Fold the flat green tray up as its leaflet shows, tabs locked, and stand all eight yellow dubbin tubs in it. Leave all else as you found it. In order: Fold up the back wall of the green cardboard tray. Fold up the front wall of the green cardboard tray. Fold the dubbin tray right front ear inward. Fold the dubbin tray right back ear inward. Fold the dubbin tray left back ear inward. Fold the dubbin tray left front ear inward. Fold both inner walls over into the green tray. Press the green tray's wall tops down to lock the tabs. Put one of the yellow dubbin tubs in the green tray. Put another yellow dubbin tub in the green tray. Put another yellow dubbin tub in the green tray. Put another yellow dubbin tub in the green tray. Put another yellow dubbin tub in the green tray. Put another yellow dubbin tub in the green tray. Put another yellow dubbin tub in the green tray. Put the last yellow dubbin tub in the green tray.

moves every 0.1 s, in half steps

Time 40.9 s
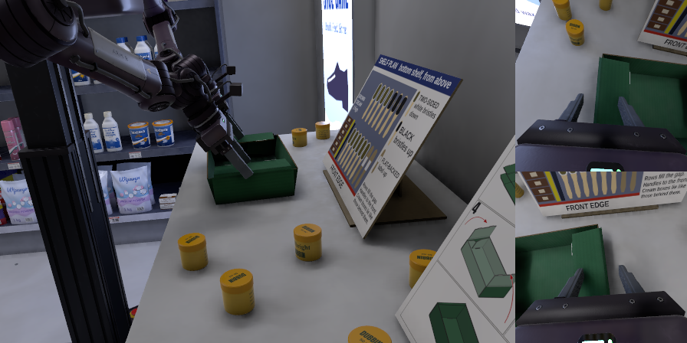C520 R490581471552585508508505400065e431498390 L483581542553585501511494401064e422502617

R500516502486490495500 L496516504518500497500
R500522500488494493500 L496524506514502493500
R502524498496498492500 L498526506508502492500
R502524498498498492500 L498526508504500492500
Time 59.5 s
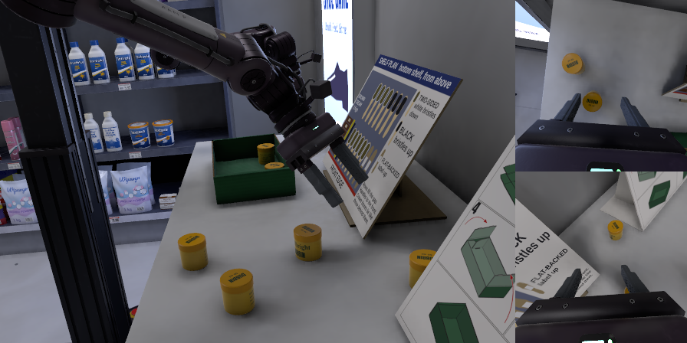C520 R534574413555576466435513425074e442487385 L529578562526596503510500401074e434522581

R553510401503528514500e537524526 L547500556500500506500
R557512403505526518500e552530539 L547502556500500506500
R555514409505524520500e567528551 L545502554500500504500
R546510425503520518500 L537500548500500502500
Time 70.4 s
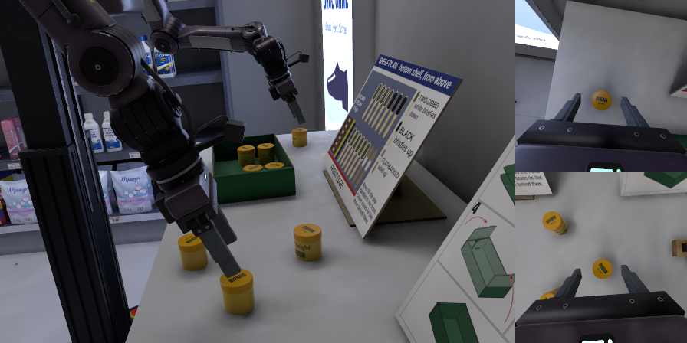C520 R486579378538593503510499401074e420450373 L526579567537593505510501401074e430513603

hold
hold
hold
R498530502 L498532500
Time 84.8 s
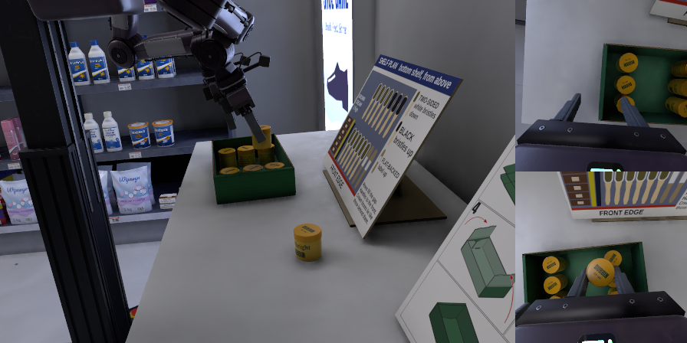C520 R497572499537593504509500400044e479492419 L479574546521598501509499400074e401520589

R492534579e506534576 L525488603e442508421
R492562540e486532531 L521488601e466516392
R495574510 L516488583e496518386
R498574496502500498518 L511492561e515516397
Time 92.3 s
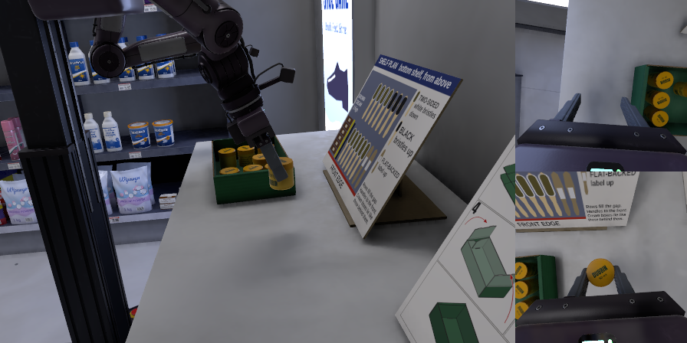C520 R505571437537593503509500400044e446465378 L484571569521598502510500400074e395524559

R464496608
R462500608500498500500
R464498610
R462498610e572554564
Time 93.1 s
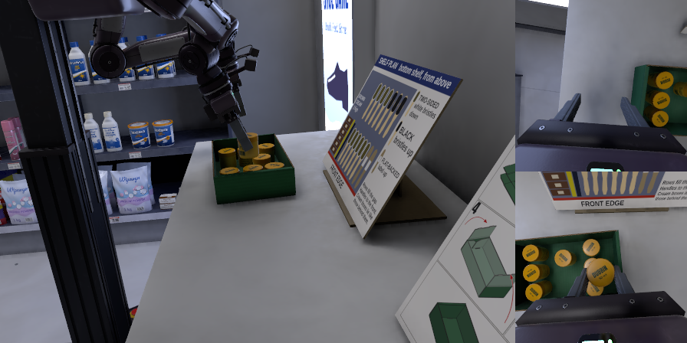C520 R490571482537593504510500401044e472490407 L484571569521598502510500400074e395524558

R462500608e523574625
R465508602e510560620
R474536571e496538572
R484566537e487522517
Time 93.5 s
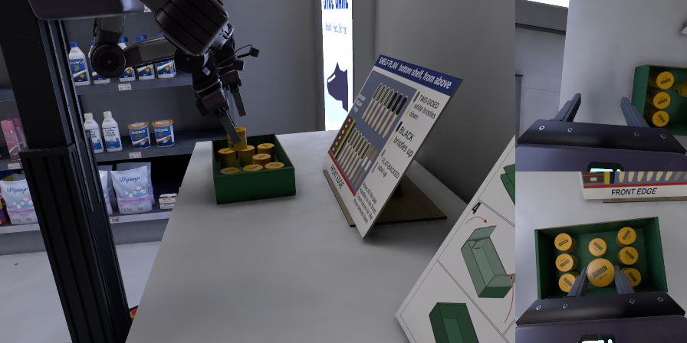C520 R482575505537593503510499400044e474503430 L484571570521598502510500400074e395523560

R493576510e491506488
R498572496502500500518e505492490
R502554494e514486497
R502534498
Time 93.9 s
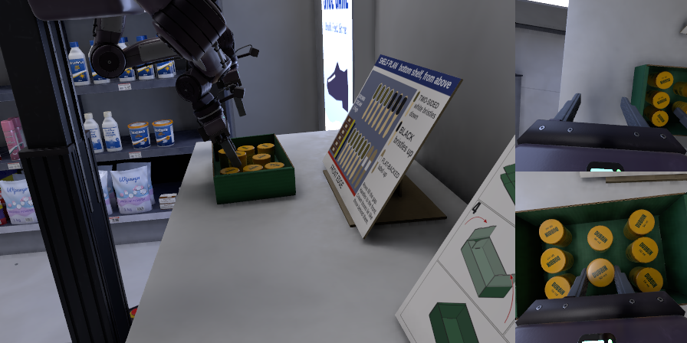C520 R482590507537593503509499400044e474503430 L484571569521598502510500400074e395524559

R500516498
R498504498
hold
hold
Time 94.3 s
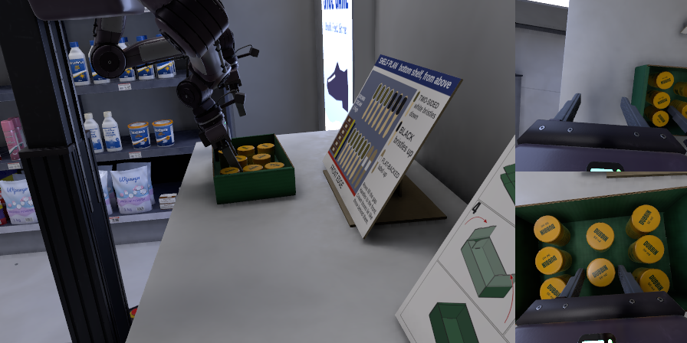C520 R481593507537593503510500400062e475503430 L484571569521598502510500400074e395524559

hold
hold
hold
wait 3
R498500496
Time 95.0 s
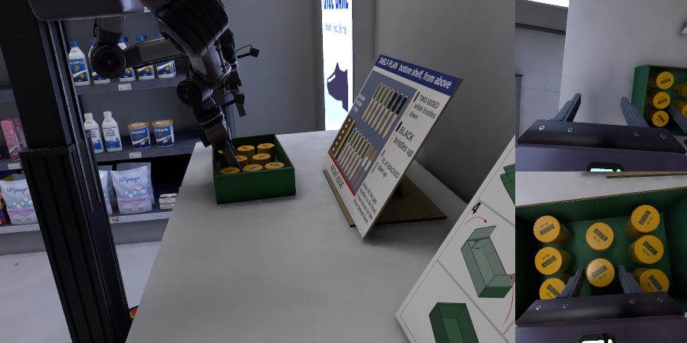C520 R482592507537593504510500400062e475503430 L484571569521598502510500400074e395524559

hold
hold
hold
R498474500
R498446498500500500540e469520476
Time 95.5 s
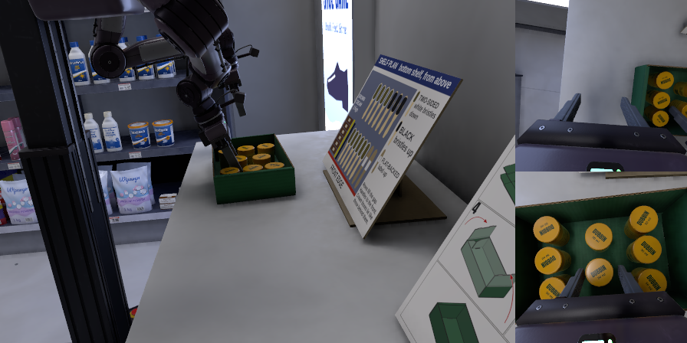C520 R482590507537593504510500400062e474503429 L484571569521598502510500400074e395524559

R497428490500498500540e440538463
R501420474500500500540e420548462
R507436442500500498540e427524442
R511460411498500498540e459482416
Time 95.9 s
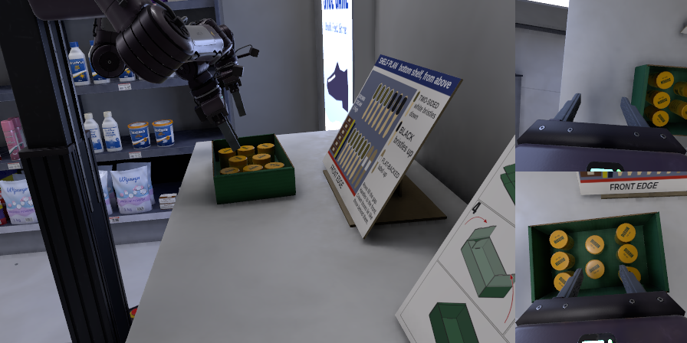C520 R482575500537593504510501401074e459510419 L484571569521598502510500400074e395524559

R513472397498500498536e487446403
R513476397e495424400
R511476397e485412401
R511476399
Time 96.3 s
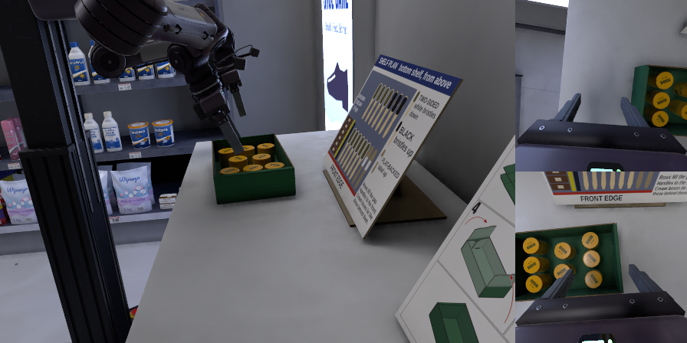C520 R485569478538593504510500401102e456495397 L484571569521598502510500400074e395524559

R511476401
R511476401
R511476399
R511476403
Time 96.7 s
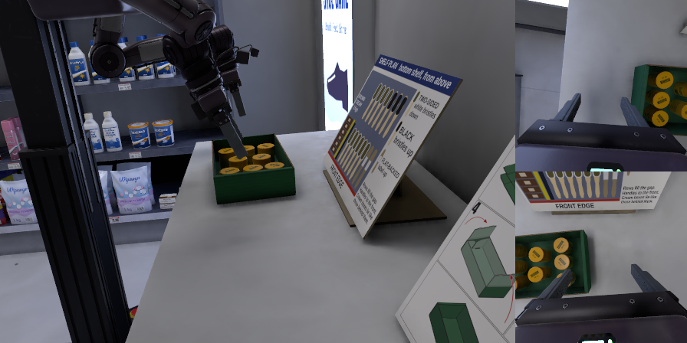C520 R488564455538593504510500401110e444474380 L484571569521598502510500400074e395524559

R508480417
R507484438
R504490468
R502496492500502500500
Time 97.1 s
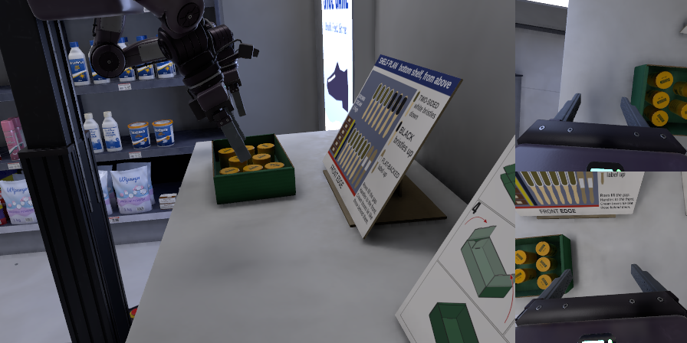C520 R490561441538593504510500401110e434462375 L484571569521598502510500400074e395524559

hold
hold
hold
hold
R496500502
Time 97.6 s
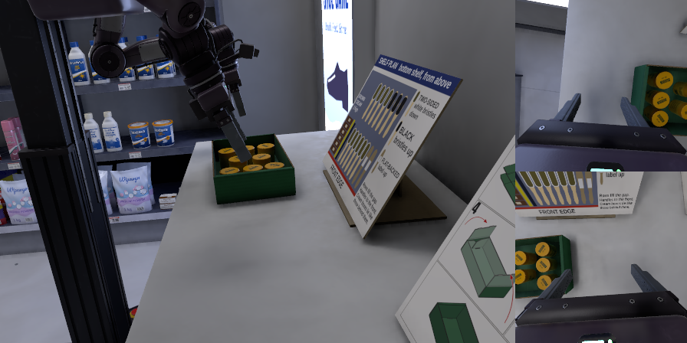C520 R490561441538593504510500400110e434462375 L484571569521598502510500400074e395524559

R496500504
hold
hold
hold
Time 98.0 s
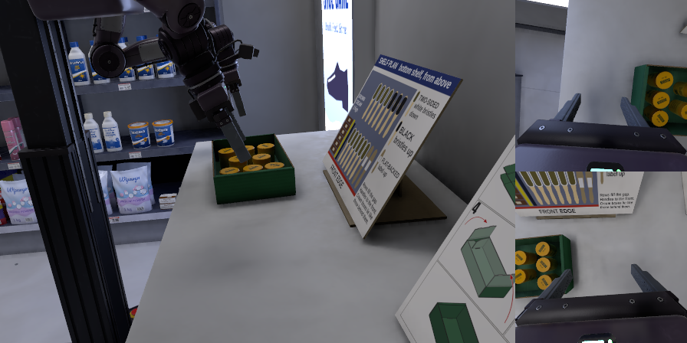C520 R490561442537593503510500400110e435462375 L484571569521598502510500400074e395524559

hold
hold
hold
hold
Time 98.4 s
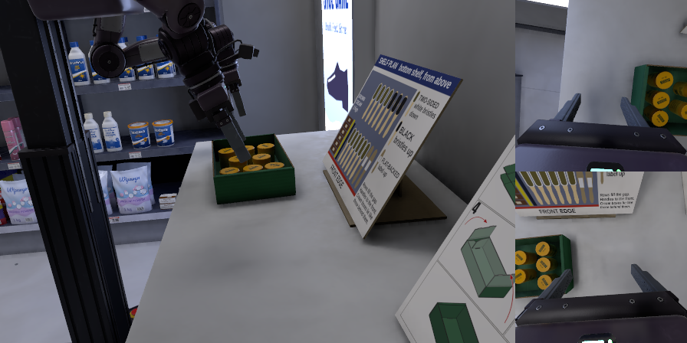C520 R490561442537593504510500400110e435462375 L484571569521598502510500400074e395524559

hold
hold
hold
hold
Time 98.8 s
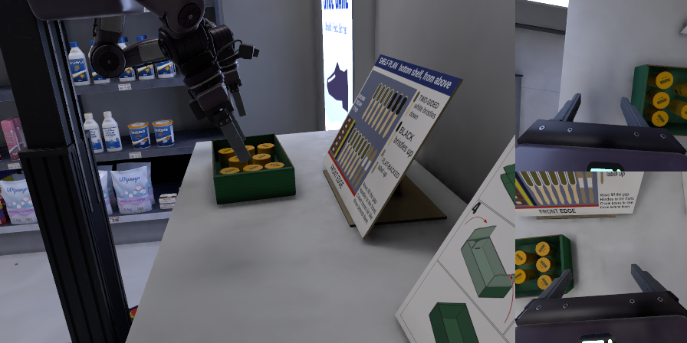C520 R490561442537593504510500400110e435462375 L484571569521598502510500400074e395524559

done
